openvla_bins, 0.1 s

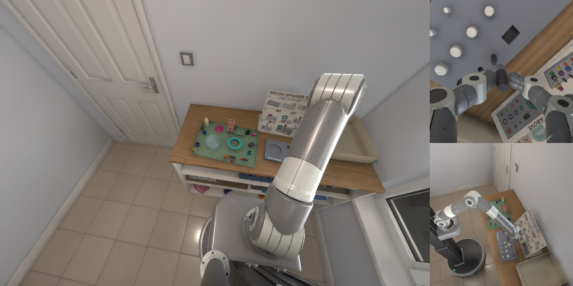R 561 -25 900, -4 50 87, -41 -80 44, 11, tips 0 -18 176, 30 106 172, 0 17 178, -30 98 175. Base. Camera 1724, 0 -56 -83

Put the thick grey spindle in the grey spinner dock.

138 136 134 128 128 128 0 128 128 128 128 128 128 128 128 128 128 128 128 128 128 128
